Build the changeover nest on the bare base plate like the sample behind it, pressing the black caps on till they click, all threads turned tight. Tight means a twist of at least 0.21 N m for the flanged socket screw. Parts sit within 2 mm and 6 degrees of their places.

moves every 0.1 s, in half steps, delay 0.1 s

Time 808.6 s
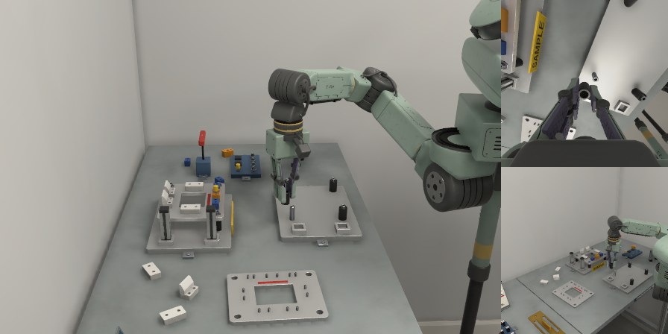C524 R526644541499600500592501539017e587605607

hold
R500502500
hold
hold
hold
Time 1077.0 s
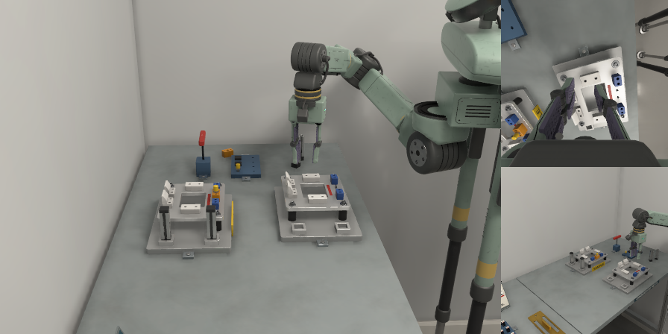C524 R535636582501600500595499469034e586601653

R432502594502528500500
R430500594502528500500
R431500592502528502500e518476498
R432500594502528502500e515470494
R434500594502528502500e501484494
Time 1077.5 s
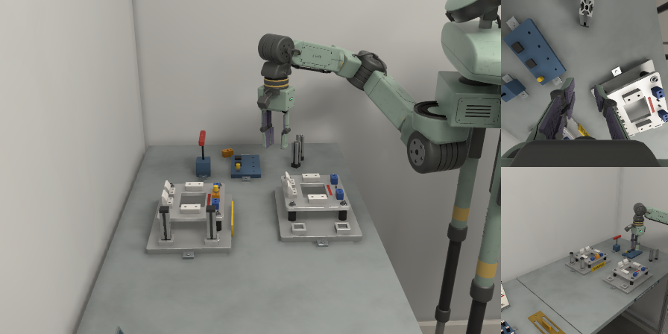C524 R518636606501600500585499447034e590600654

R431504592500528502500
R430506592502528502500
R433514590502526502500
R437524585502526502500
R442536576502524502500
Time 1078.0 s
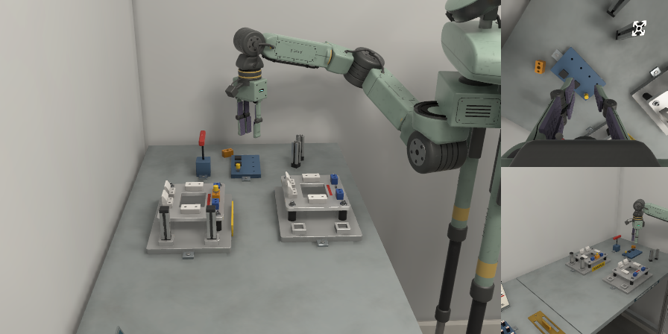C524 R501638630501600499569499428034e584601652

R450540563502522502500
R457544554502520502500
R460550550502520502500
R463552541500518502500
R470548534500516502500
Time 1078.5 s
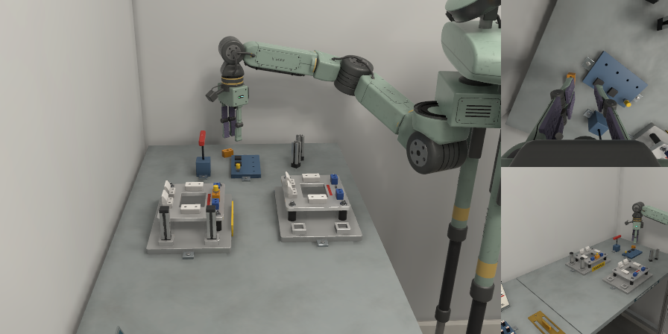C524 R490649646501600500554499416034e577607651

R482528518
R493510505
hold
R500500500
R500502500
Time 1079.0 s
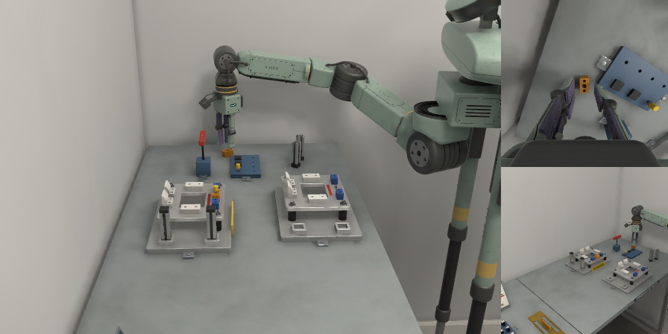C524 R486654649500600500550500413034e575609651

R500514500500502500500
R498528498
R498538500500502500500
R500536500
R500522500
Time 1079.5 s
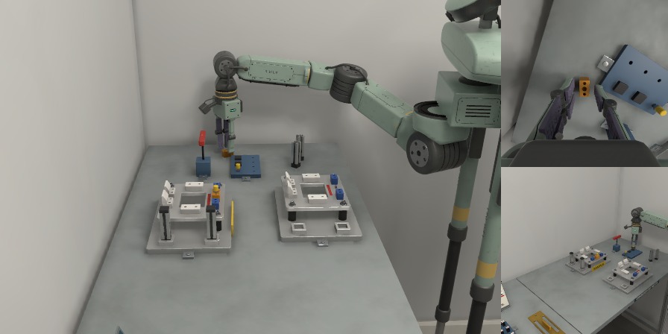C524 R486659649500600500549500413034e576612652

R500516500500500500466
R498516502502500500500
R498516502
hold
hold
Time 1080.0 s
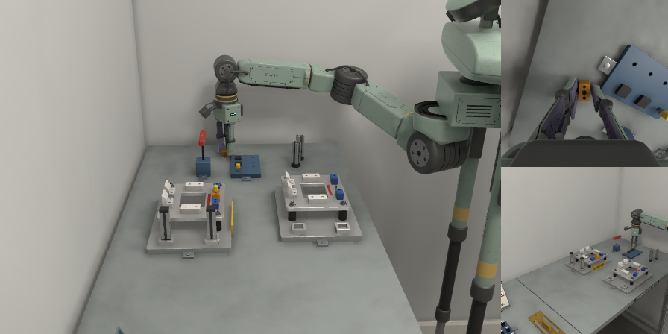C524 R486662650500600500549500413018e576613652

hold
hold
hold
hold
hold
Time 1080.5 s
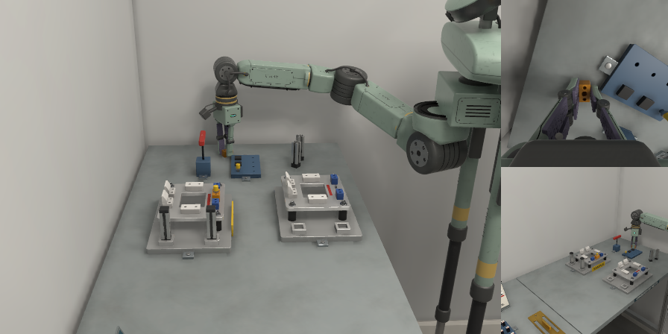C524 R486661650500600501549501413017e576613652

hold
R500496500
R500490500
R500486500
R503480496500498500500
R516464482500492500500
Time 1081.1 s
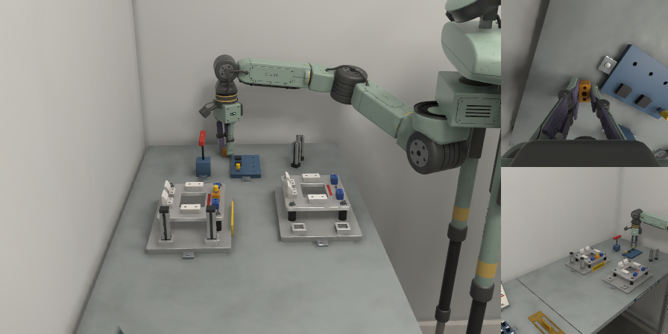C524 R486659649500600500549501413017e576611652

R529446464500484500500
R542434448500478500500
R550432439500474498500
R555434430500472498500
R561440425498472498500
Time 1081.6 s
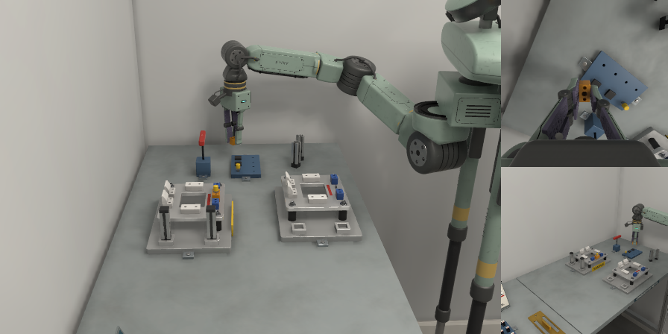C524 R496645638499600501563501422017e584603653

R562450421498472498500
R564458421498472498500
R566468419500474498500
R570476416500474498500
R569486414498472498500
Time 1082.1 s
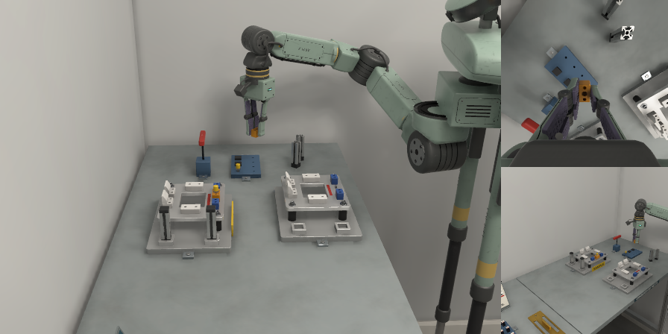C524 R512634618499600501580502439017e592597654

R571492412498472498500
R571498412498472498500
R571500412498472498500
R571500412498472498500
R571500410498472498500
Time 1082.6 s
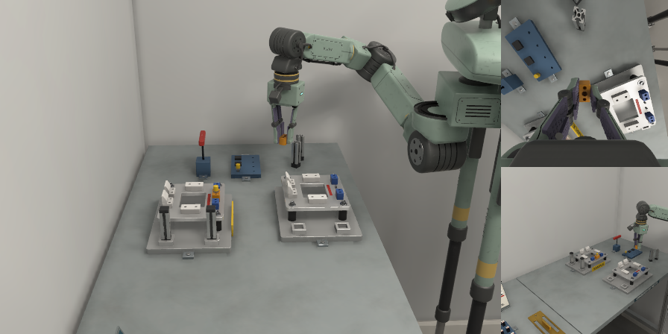C524 R530632595499600501592501461017e594596654

R569500410498472498500
R569502412498472498500
R569506412500474498500
R567510414500474498500
R555526428498476498500
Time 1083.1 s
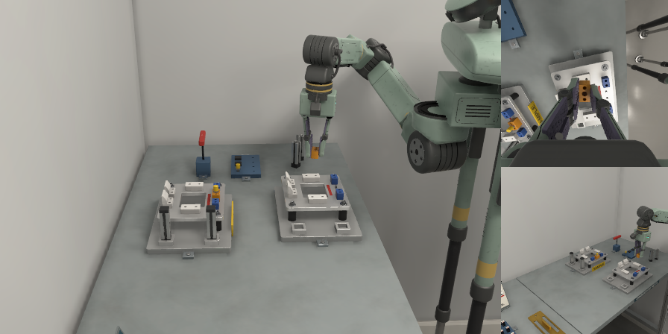C524 R548633573499600501599501484017e588592650

R543544446498478498500
R529556464498480498500
R517554476498484500500
R508536487498490500500
R503514496
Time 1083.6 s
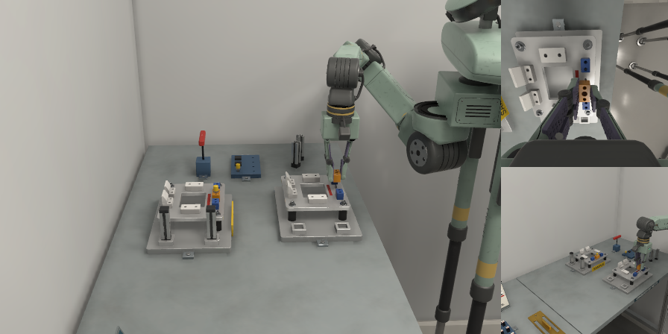C524 R556644562499600500600501501017e582594648

hold
hold
hold
R500504500
R500510500
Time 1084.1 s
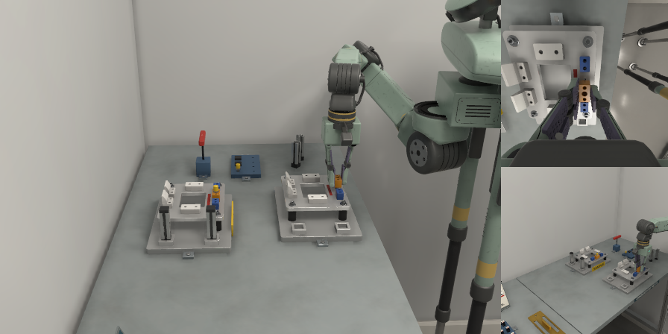C524 R557645562499600500600501502017e582595648

R500516500
R500518500
R500512500
hold
hold
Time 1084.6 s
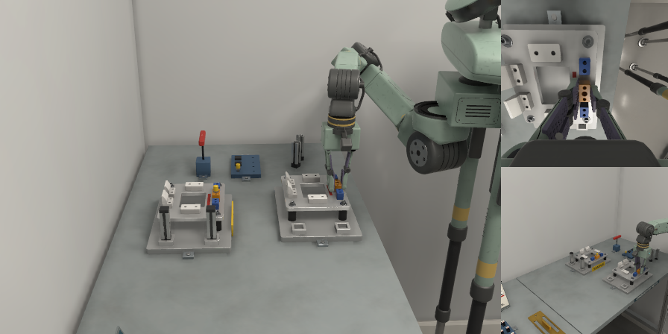C524 R557648562499600500600501502017e581596648

R500500500
R500500500498500500510
hold
hold
hold
hold
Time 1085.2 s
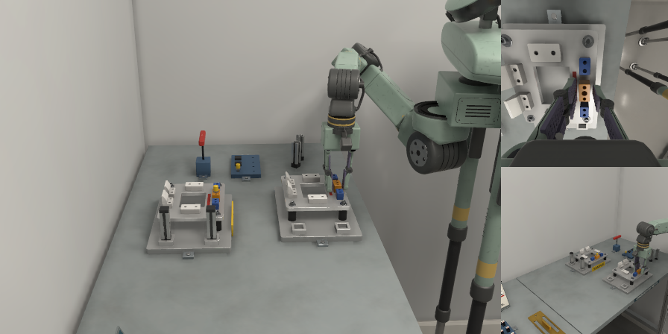C524 R557648562499600499600501502028e582596649

hold
R500492500
R500482500
R500474500
R496470503
R480462517
R460458534
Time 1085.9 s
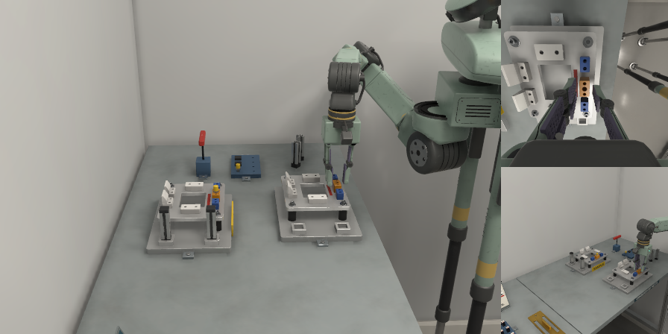C524 R556642562499600499600501502028e583595649

R440468550
R426482562
R420494567502502500500e506520511
R416500570e503518510
R416500568
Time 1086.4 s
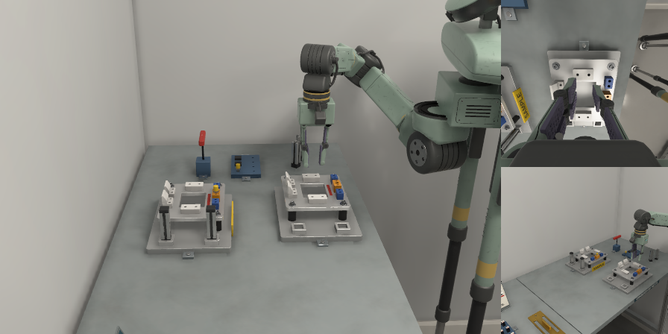C524 R539636577500600499600500501028e584600652

R414500570
R416502570e492510499
R418502569e501484494
R416504570e497480490
R420508565
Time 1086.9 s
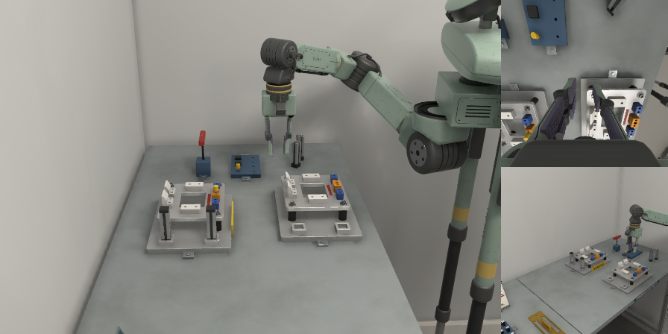C524 R518637595500600499600500501028e583601651

R423520561
R434530553
R444538546
R449542541
R458542534502498502500
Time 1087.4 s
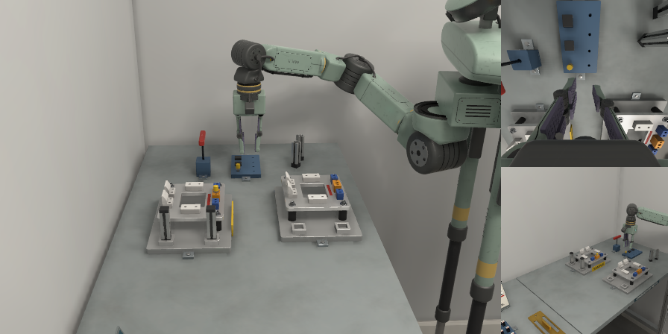C524 R501643609500600499600500501028e577606650

R467540525
R482526515
R493510505
hold
hold
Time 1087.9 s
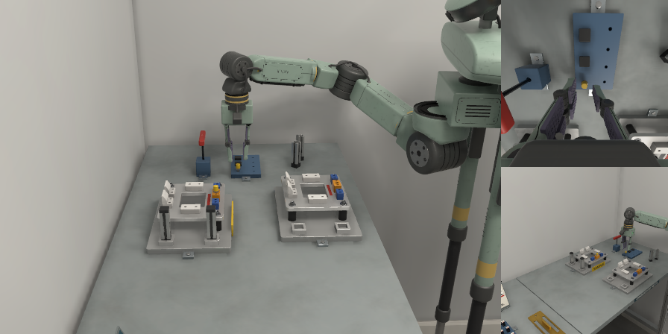C524 R495650614500600500600500502028e575609650

hold
R500512500
R500526500
R500534500
R502532500
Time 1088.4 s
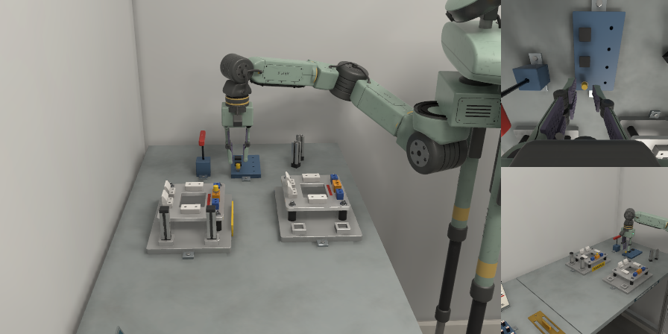C524 R495653613500600500600500502028e575611651

R502518500
R500508500
hold
R500500500500500500481
hold
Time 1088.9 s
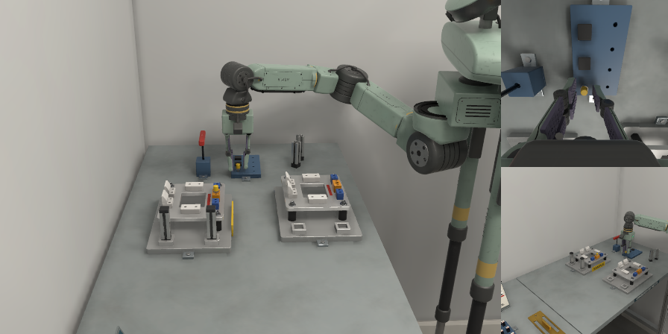C524 R495657613500600500600500502027e576612651

hold
hold
hold
hold
hold
hold
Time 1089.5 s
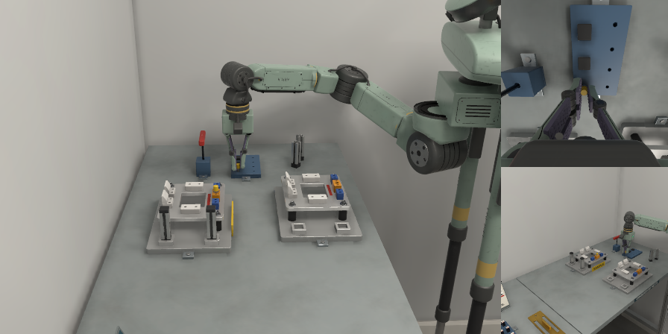C524 R495656613500600500600500502010e576612651

R500492500
R500484500
R500476500
R504470497
R518458483
R538446469
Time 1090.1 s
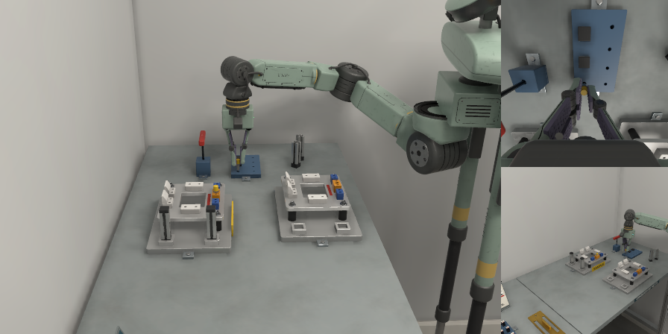C524 R496651613499600500600501502010e576608651

R556438452
R569438442
R578448435
R584462432
R586478430
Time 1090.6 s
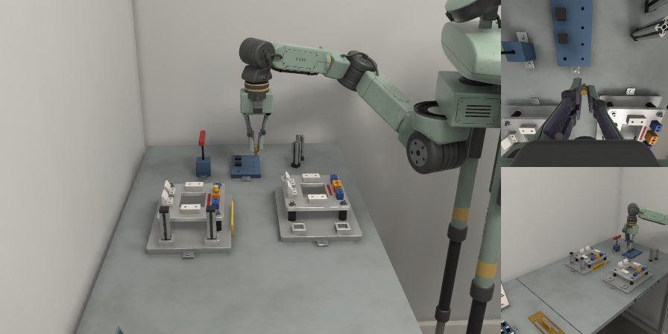C524 R512637599499600501600501502010e583600651

R587488428
R589496424
R589500426
R587500428
R589500426
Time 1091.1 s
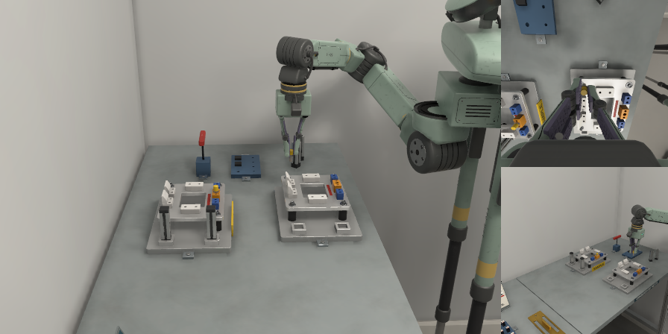C524 R534634581499600501600501502010e587594651

R589500424
R583504428e476494485
R569514442e468506488
R549522459e477504491
R527516476
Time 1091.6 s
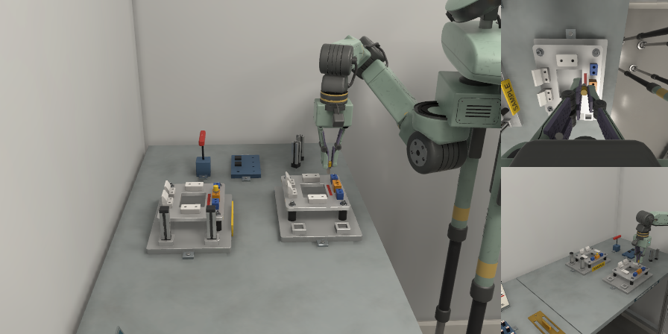C524 R554636564499600501600501502009e583592647

hold
hold
hold
hold
R500506500
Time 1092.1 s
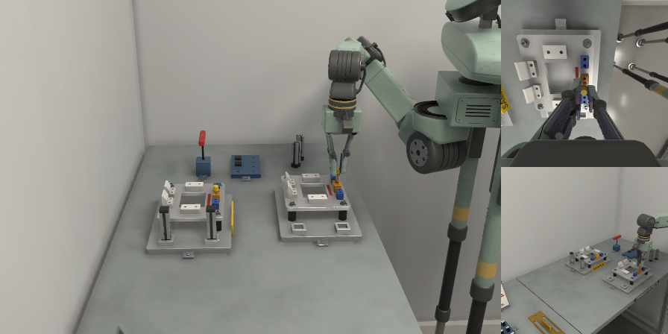C524 R557637562500600500600500502009e583592647

R502510500
R502512500
R500514500
R500520500
R500524500
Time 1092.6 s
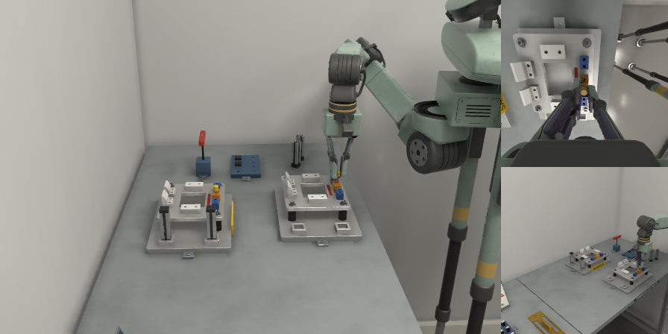C524 R557640562500600500600500502009e583593648

R500518500
hold
hold
R500500500500502500516
hold
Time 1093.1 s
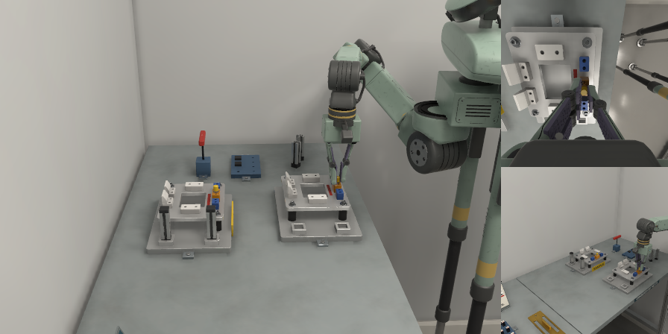C524 R557643562500600500600500502010e582593648

R500500500500500500500
hold
hold
hold
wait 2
R500494500
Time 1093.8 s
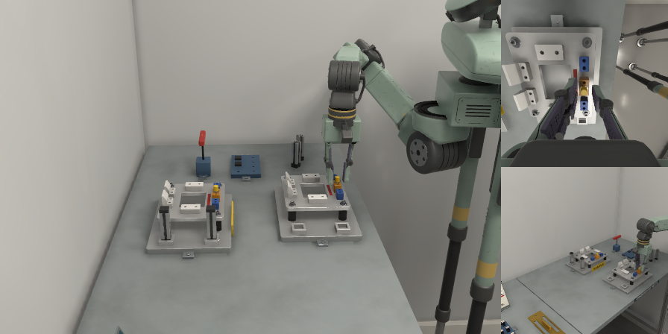C524 R557643562500600500600500502026e582593648

R500486500
R500478500
R499474504500502500510
R492466527500510500500
R483460555500520500500
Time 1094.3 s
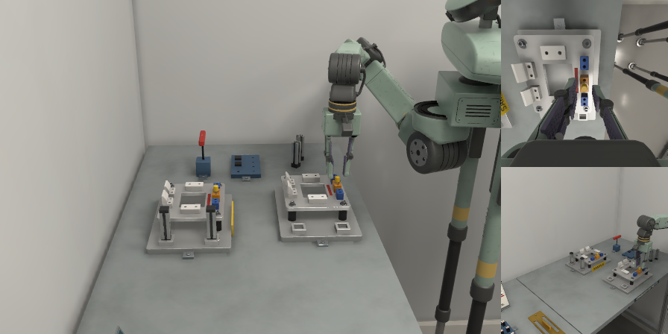C524 R556637564499600500600501499031e584592648

R475466584500528500500
R469482601500530500500
R468494607500532500500
R468500609500532500500
R466502611502532500500e565520522
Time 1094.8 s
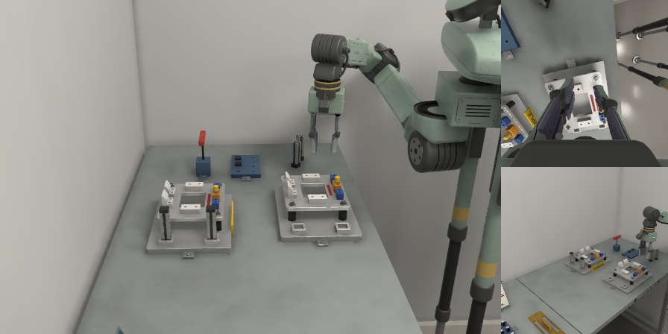C524 R549633588500600499596500473036e601600657

R464502612502532500500e576490508
R466500607502532500500e567482501
R468500609502532500500
R469510603502530500500
R472522591502528502500
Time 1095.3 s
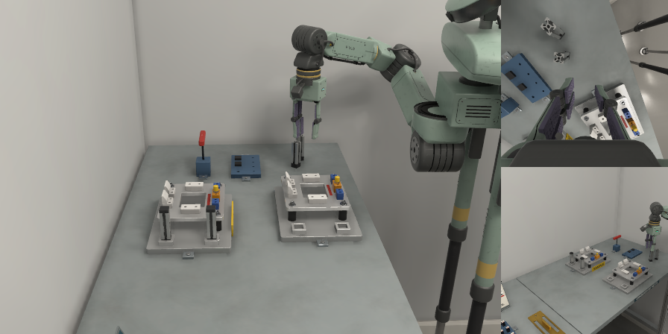C524 R541633616501600499585499447036e615600659

R477532572502524502500
R483536553502520502500
R490524528
R495510509
hold
